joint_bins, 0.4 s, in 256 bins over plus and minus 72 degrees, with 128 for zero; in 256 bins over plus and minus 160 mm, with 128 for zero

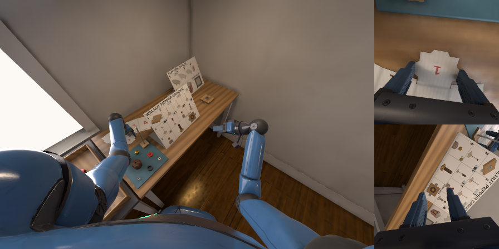R joints 2 16 112 42 -100 3, 565 -82 230, 34 65 -68, -35 76 55, 40. L joints 36 35 55 0 -90 18, 529 542 12, 0 0 -100, -81 59 0, 84. Torso joints 685. Base. Camera 104 13 806, 62 12 -77, 18 -98 0

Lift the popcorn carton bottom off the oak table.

128 128 128 128 128 128 109 127 121 140 125 130 129 215 128 128 128 128
